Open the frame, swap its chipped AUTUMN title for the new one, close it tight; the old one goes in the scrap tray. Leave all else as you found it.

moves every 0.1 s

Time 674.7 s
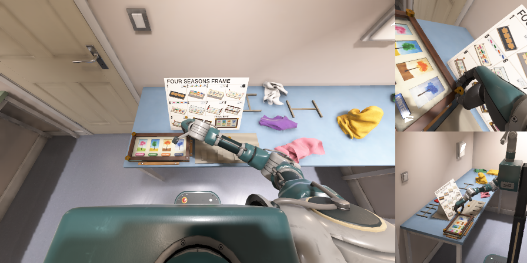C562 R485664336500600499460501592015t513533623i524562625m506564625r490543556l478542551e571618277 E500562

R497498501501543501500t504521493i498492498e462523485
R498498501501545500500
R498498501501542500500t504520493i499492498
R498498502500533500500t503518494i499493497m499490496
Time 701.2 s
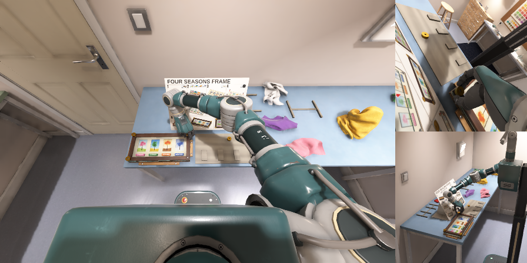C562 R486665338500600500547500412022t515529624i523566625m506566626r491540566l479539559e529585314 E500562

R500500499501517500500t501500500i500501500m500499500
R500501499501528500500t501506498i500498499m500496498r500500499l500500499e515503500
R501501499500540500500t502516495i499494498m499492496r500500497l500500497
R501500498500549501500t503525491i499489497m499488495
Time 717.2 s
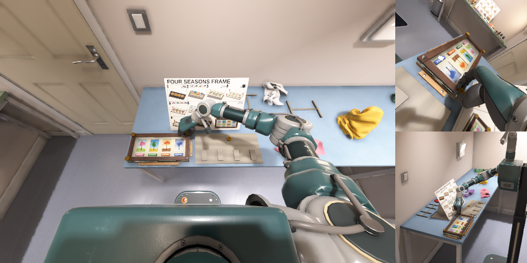C562 R485665336501600500401501488010t520536623i523557623m506564625r490541557l479541552e574594301 E500562

R498500500501539501500
R498500500500539500500t495512496i499498499m500490497r499501499l500501499e512515481
R498499500500539500500t495508498i500501501m500492498r499502499
R499499501500543500500t496504499i500503501m500494499
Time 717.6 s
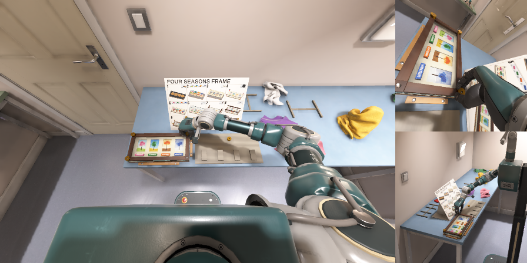C562 R484665335500600499410501544011t516534624i523556623m507565626r490542556l478542551e579600293 E500562

R499500502501549500500t498503499i501504501m499494498r500501500
R499500502501552500500t499502499i501504501m499495498r500500502l501499502
R500500502501553500500r500499503
R500499502501553500500t501502500r500499503l501499503e456531480
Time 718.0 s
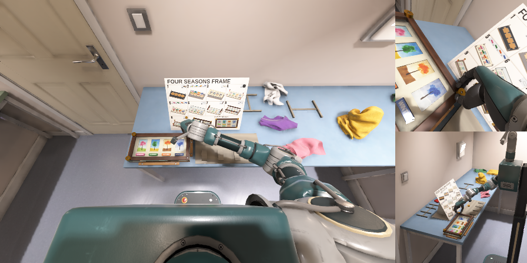C562 R484665336499600499465500594016t514532624i524561625m507566626r490542558l479541552e570617280 E500562

R499499501500553499500t502504499r500499503
R497499500500544499500t502509498i499498500m499493498r500500501
R497500499501531499500r500500499l500500499
R498500499501518499500t502509498r500501498l500501498
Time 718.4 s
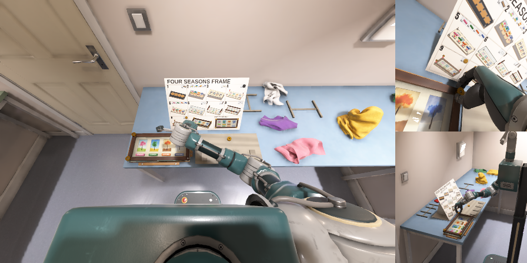C562 R484665337499600500528500596015t514533624i523560625m507567627r490542560l479541554e552625274 E500562

R499500498500507499500t501505498i500500499r500501498
Rt501503499m500493497
Rt501502500i500501500r500499501l500499501
Rt501503499r500499502l501500501
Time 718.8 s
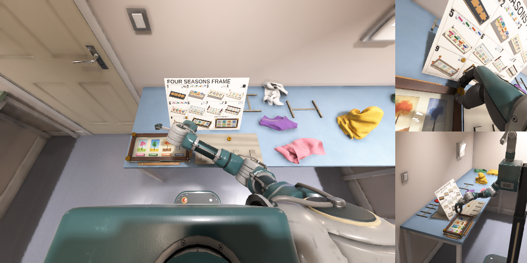C562 R484665337500600500535500594016t515533624i523561624m507567626r490542558l478541553e549626274 E500562

R498500499500498500500t500502499m500497499r500500501l500500501
R498500499500497500500t500500499i500499500m500500501r500501499l500501499e504497504
R498500498500490500500t500499500i500500499m500501500
R499500498500479500500t500498500i500501499m500502500
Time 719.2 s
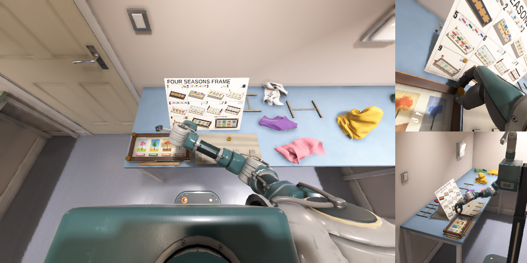C562 R484665337500600500524500597018t515532623i523561624m507569627r490543558l478542552e551625275 E500562

R499500498500467500500t500498500i500503499m500502499
R499500498500455499500t500496500i500504500m500503499e545480513
R500500498500448499500m500503500
R501499498500446500500t500496501i500503501m500501500r500499502l501498502
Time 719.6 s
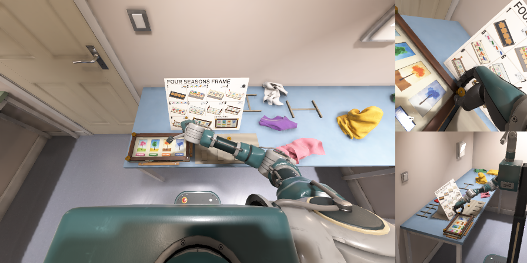C562 R484666336501600500458500591025t515528624i523565624m507572626r490543558l478542552e568617280 E500562

R500499498500448501500i500503501m499498500r500498504l500499503
R500500498499451500500t500497501l500499502
R501500499499454500500r500498503l500500502
R502500500499458501500r500500502
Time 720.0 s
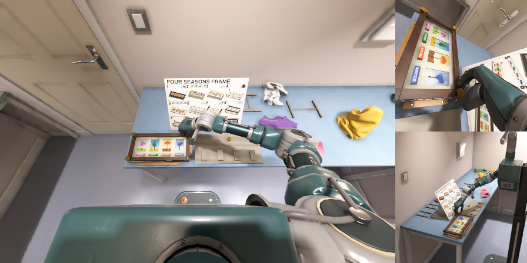C562 R484665336501600500408501540029t515525625i523568625m505571626r490540562l478540555e579601292 E500562

R501500499499461501500m501498499r500500502l500500502
R501500499500462500500e490477524
R500500498500461499500
R499500496499459499500m502498499
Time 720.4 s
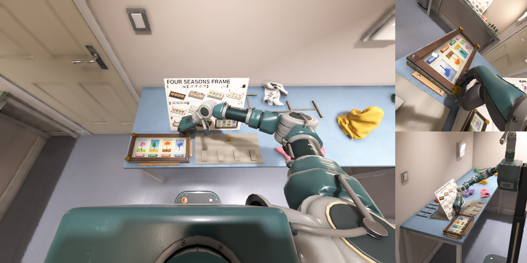C562 R485665337501600501401501485029t515525625i523569625m505570626r490540564l478540557e575591302 E500562

R499501494499454500500l501499501
R499501496500449500500
R499501501500447499500m500501500
R499501502499446498500e444492519
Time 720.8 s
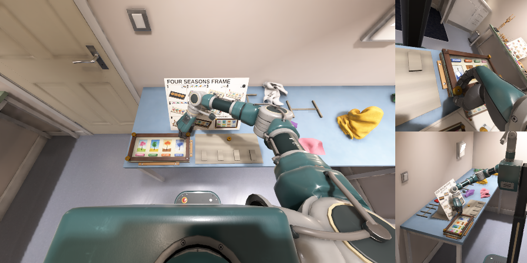C562 R485665337499600501439500421030t515525625i522572626m507568625r490540564l479539558e559591309 E500562

R501501501499446498500m500502501
R503501500500446498500i501495500m500502501
R505501499501446498500i502493499e449488508
R508501501501446497500i503492499e457489502
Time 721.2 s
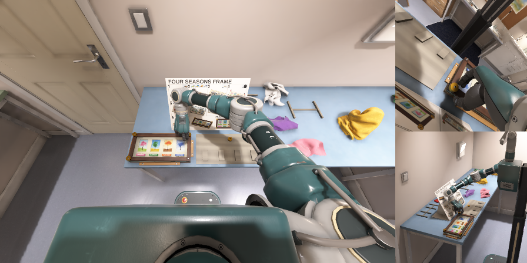C562 R483665336497600500513500401030t515525625i519572626m506570626r490540564l479539558e538587314 E500562

R512501503501456496500i505493499e470494499
R515501505501470496500i506493499
R506501503501483499500i503496499
R500501500501493499500
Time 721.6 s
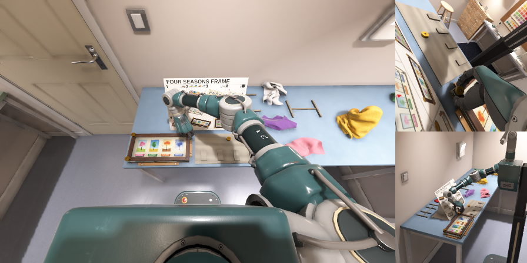C562 R485665338499600499549499413027t515525625i525565625m506569625r490540564l479539558e528585314 E500562

Ri500501500
hold
Rt500503499m500499500r500500502l500500502
Rt500506499i499501500m500495500
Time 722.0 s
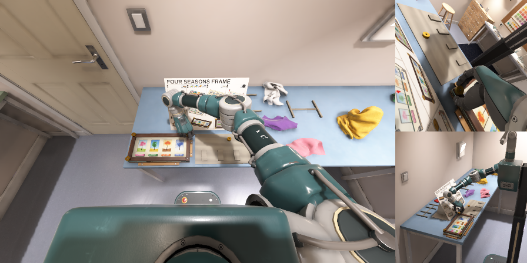C562 R485665338500600499550499413027t515526625i525567625m507569625r490540564l479539558e528585314 E500562

R498501499501501500500t500505500
R498501499501504500500m500495500
R499501499501507500500t500502499i499498500m499498499
R499501499501516500500t501510497i499494499m499495498r500500498l500500498
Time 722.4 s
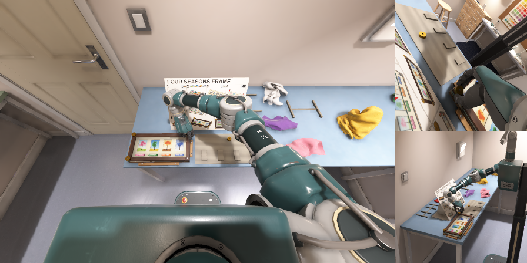C562 R485665338500600500543500410020t515531624i524567625m507567625r490540566l479539560e529585314 E500562

R499501499501526500500t502518493i499490497m499491496r500500497l501500497
R500501498501538501500t502520493i499489497m499489496
R499501498501548501500t502519493i498489497m499487496r500500497l501501497e537509497
R499500497500552501500t504519493m499487496r500500497
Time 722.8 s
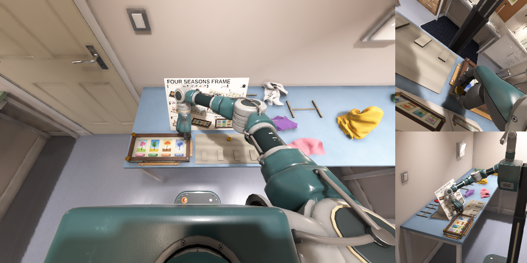C562 R486665337501600500485500401014t510534623i524562624m506566625r490540562l479540556e539588313 E500562

R498500497500553501500t507519493l500500498
R497500497501554501500t510520493i498493498r500500497l500500498e552511486
R497500497501554501500l500500498
R497500497500553501500t512521492r500501497l500501498
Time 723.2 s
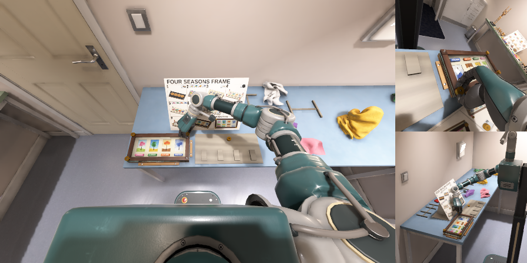C562 R485665337501600500419501441014t508534623i524560624m506565625r491540559l479540553e561592308 E500562

R497500497500553501500e544504480
R497499498501549501500t514520493i498496499m500489496l500501498
R497500498501543501500t515519493r499501499e527504483
R496499499500540501500t517518494i498498499m500489496r499501499
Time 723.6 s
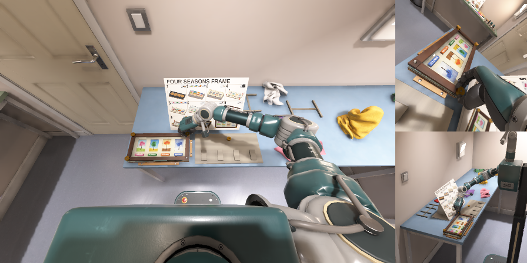C562 R485665336501600500400501506013t513533623i524558624m506566625r490541557l478541551e576594300 E500562

R496499499500539501500t517517495i498500500m499491497
R497499501501538501500t505516495i499498500m499488496r500501499e506521477
R499499502501541500500t494508497i500496499m500490497
R501500501500547499500t492501500i500496499m500493498r500501499
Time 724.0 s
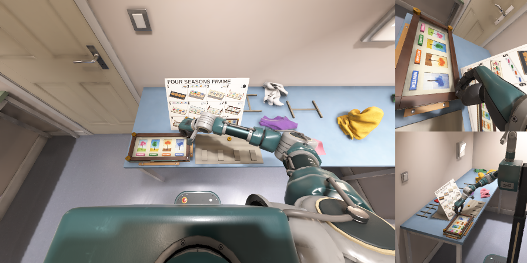C562 R484665336500600499421500561000t522547619i523558624m506561624r490542556l478541551e579603291 E500562

R501500502501552499500t493497502i500498500m500495499
R501500502501554499500t495495502i500499500m499496499
R502501502501554499500t495494502i501501500m500497499e460533478
R502502501500553499500t496493502i501502500m500498499r500500501l500500501
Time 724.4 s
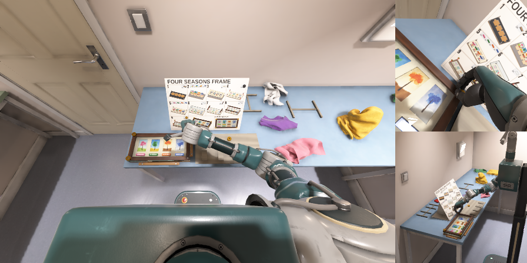C562 R483664337498600500487500599004t519542622i523558624m507563626r490543556l478541551e566619279 E500562

R503502500500549499500t496494502r500500502l500500502
R503502499499537498500t497495502i500502501m499497499r500499503l501499503e461512493
R502503497499523498500m499497499r500499503l501499503
R502503497499510498500t498497501i500501501r500499503l501499503
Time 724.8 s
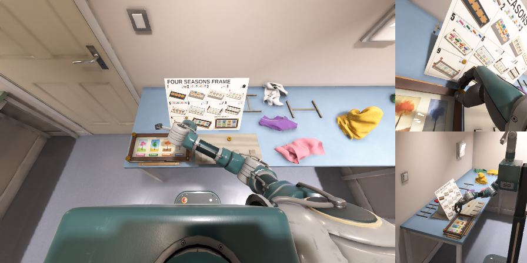C562 R483664337498600501533500594011t517536624i523560625m507565626r490542560l479540554e551625275 E500562

R501503496499503498500r500499503
Rt498498500i500501500r500499503l500499502
Rm500497499
R501502497499499499500t499500500m500498500
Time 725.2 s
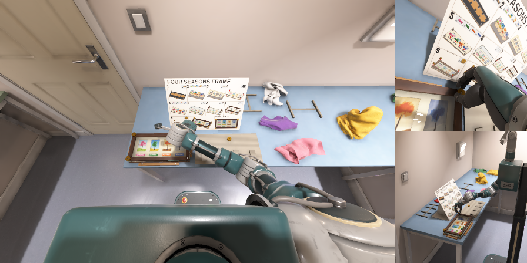C562 R483665337499600501534499594014t516534624i523561625m507566626r490540563l479539557e549625275 E500562

R501502498499497499500t500501500m500499500r500500499l500501499
R500502498499492499500t501500500m500501500
R500502497499483498500t500499500i500501500m500501500
R500501497500471499500t500498500i500502500m500502500
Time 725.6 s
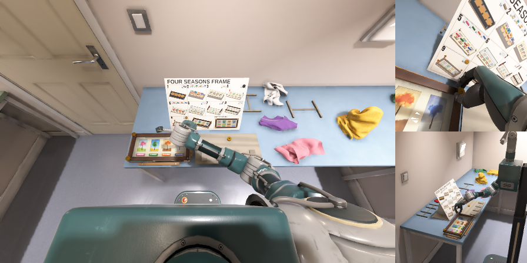C562 R483665337500600500516500599016t517534624i523562625m507567626r490540562l478540556e553624276 E500562

R500500498500459499500t500497500i500503500m500502499e544483512
R501500497500450499500t499492500i500506500m500505499r500500501l501500501
R502500498500447500500t498491500i500506500m500502499r500500502l500500502
R501500498499447500500m499500500
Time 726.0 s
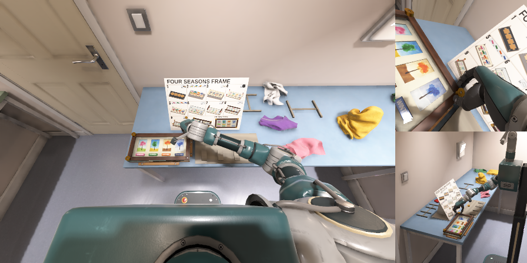C562 R484665336501600500446500584029t516526624i523568625m507571625r490540563l478540557e571615282 E500562

R500500498499449500500t498497500r500500502l500500502e528459531
R500500499500453500500t499500500r500500502
R501500500500457500500r500500502
R501500499499460500500l500499501
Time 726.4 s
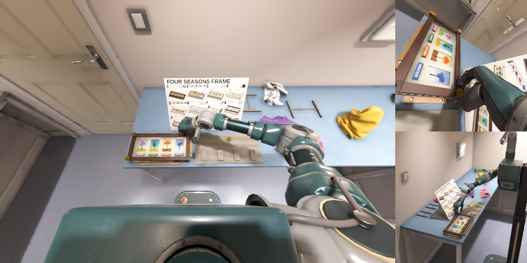C562 R484665336501600501405501531030t515524624i523569625m505570626r490540565l478540558e579598295 E500562

R501500499499462500500
R501500499499461500500m501499499
R500500497499460500500
R499501496499457500500m502498499
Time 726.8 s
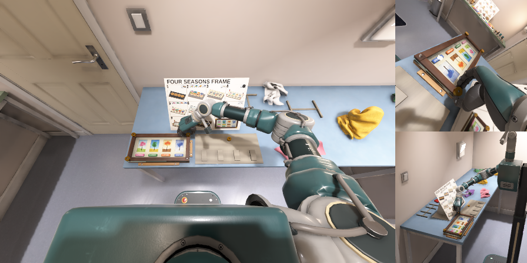C562 R485665336500600500404500473029t515525624i523569625m506569625r490540566l478539559e573592303 E500562

R500500500500452499500i501500501m501500500e461497519
R499500502500447499500
R498500502500446499500m500501501
R499500500500446499500i500498499
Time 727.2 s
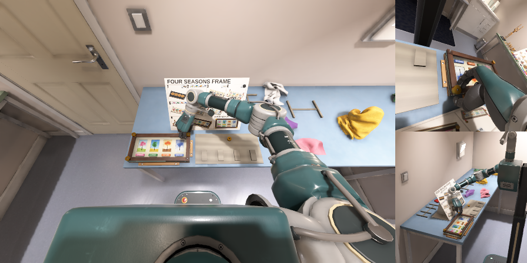C562 R484665337499600500442500418030t515525624i523572626m507568625r490540566l478539559e555590311 E500562

R502501500500446498500e446487511
R505501500500446498500i501495498
R508501501501446497500i502494499
R511500502501453497500
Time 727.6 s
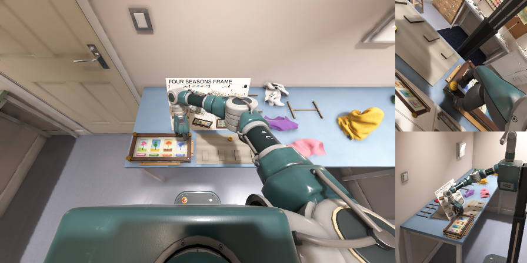C562 R483665336497600499526500403030t515525624i519570625m506569625r490540566l478539559e535586314 E500562

R514500505502466496500i505493499
R507501503501479499500i502497500
Ri502498500
R498501500501497499500
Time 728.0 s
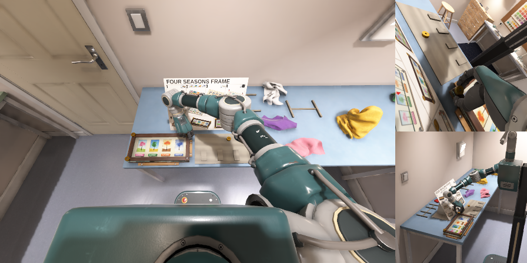C562 R485665338500600499550500413028t515525624i524567625m506568625r490540566l478539559e528585314 E500562

hold
hold
R499501499501501500500t500504500i499500500
R499501499501502500500
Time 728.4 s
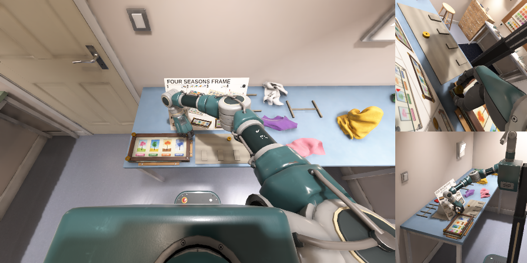C562 R485665338500600500550500413027t515526624i525568625m507569625r490540566l478539559e528585314 E500562

R499501499501504500500t500504500
R499501499501508500500t500504500
R499501499501518500500t500502500i499498500m500498500
R499501499501529501500t501509498i499494499m499495499r500500498l501500498
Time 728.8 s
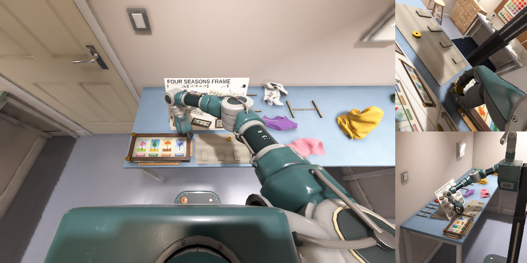C562 R485665338501600500533500405022t515531624i524568626m507568625r490540566l478539559e530585314 E500562

R500501498501541501500t502517494i498490497m499491497r500500497
R499501497501550501500t502521492i498488496m499489496l501501497e539509497
R498500497500553501500t502518493r500500497
R496500497500554501500t505519493i497490497m500487496r500500497l500500498
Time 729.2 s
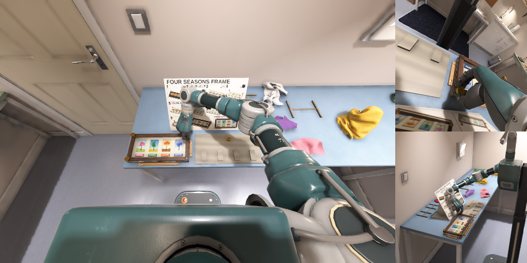C562 R485665337501600500463500407014t511534623i524560623m506568624r490540562l479540556e545589312 E500562

R496500497500554501500t508519493l500500498e552511485
R496500497501554501500i498495499r500500497l500500498e553508482
R494500498501554501500t511522492i499496499m499485495l500501498e549507479
R494499500501553501500e542504480
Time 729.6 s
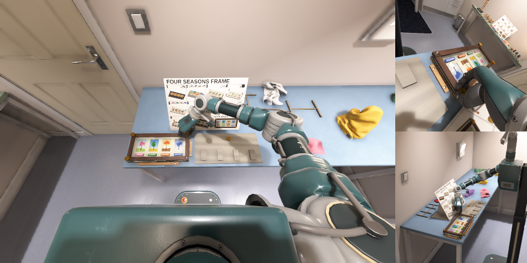C562 R485665336501600499412501452008t516537623i522553622m507566624r490540559l479540554e566593306 E500562

R494499502502549501500t503519492i500502501m498485495r500501498l500501498
R495499504502544501500t499517493i499498500m498487496l500501498e525505483
R498498506502541501500t496508497i499497500m499491498r500501498e519509482
R501498505501540501500t495502500i500496499m500494499
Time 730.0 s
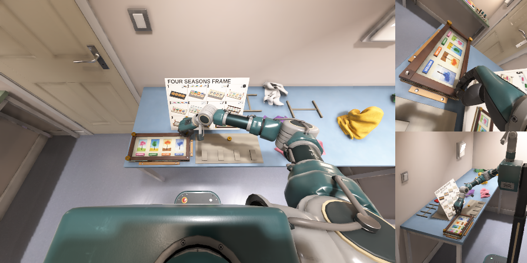C562 R484665336501600499401501516000t522546620i522557624m506561624r490541557l478542552e578596299 E500562

R501499504501539501500t495498501i500499500m500496499r499501499l500500499
R501499504501542500500t495496501i500500501m499497499
R501499504502548500500t495495502i500502501m499497499r499502499
R501499505502553500500t495495502m499497499r500501501l501500501
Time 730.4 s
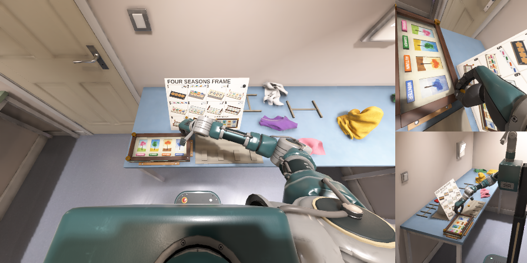C562 R483665336500600499436501577006t520539622i523558625m506564625r490543556l478542551e577607288 E500562

R501499504502554500500t496497501i501502500m500498499r500500502l501499502
R501500503501554499500t496498501m500498500r500499503l501499503e458532479
R501501503501554499500i500502500r500499503l500499503
R502501502501547499500t498499500m499497499r500499503l500499503
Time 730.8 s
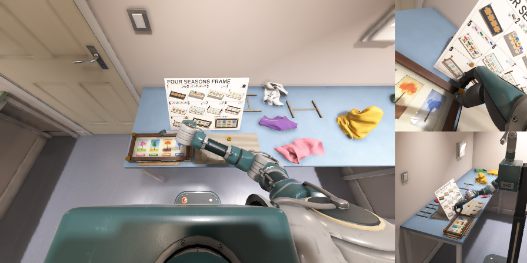C562 R483665337499600499509501600013t517534624i523560624m507565626r490542560l478540554e560622278 E500562

R501500499501534499500t498500500i500501501r500499503l500499503
R500500499500520499500r500499503e479504499
R500500499500508499500l501500502
hold
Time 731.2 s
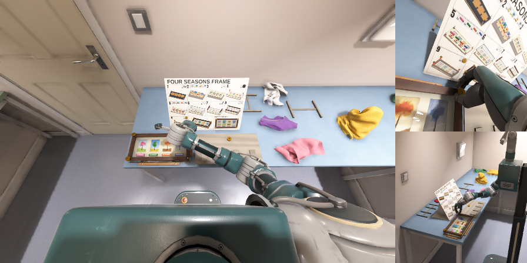C562 R484665337500600500534500594015t516533625i523560625m506566626r490540563l479540557e549625276 E500562

Rr500500501
hold
R499499498500499500500t500501500m500498500
R499499499500497500500t500499500m500499500
R499500499500490500500i500501500m500501500r500500499
